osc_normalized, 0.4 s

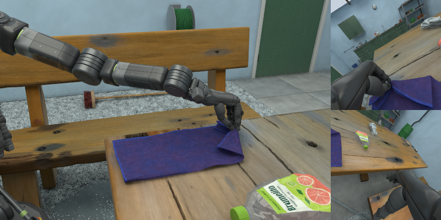R 557 -125 974, 0 0 -100, 100 0 0, 96, tips 15 -12 123, 21 106 124, 4 106 125, -13 107 122, -28 104 102. L 806 438 790, 37 11 -92, -68 -65 -35, 0, tips 14 -38 124, 22 -51 126, 3 -50 125, -13 -47 122, -28 -49 109. Camera 1006 -324 1209, -45 78 -43, 87 50 0

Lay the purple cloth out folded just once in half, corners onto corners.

[0.000, 0.000, 0.000, 0.000, 0.000, 0.000, -1.00, 0.000, 0.000, 0.000, 0.000, 0.000, 0.000, 0.000, 0.000, 0.000, 0.000, 0.000, 0.000, 0.000, 0.000, 0.000, 0.011, 0.007, -0.040, 0.005, -0.024, 0.003, 1.00, 0.000, 0.000, 0.000, 0.000, 0.000, 0.000, 0.000, 0.000, 0.000, 0.000, 0.000, 0.000, 0.000, 0.000, 0.000]
